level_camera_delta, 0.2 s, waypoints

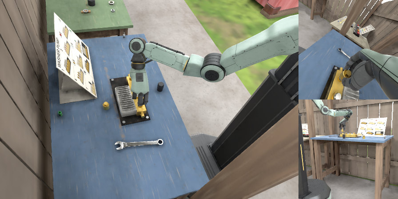R 54 857 642, 0 100 0, 12 0 -99, 25, tips 20 34 148, 31 78 150, 8 77 150, -14 52 67. Base. Camera 1817, 9 80 60, 99 -11 0

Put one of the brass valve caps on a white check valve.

R499509501500501501485t501512497i499493498m500495498r500500500 B500500500
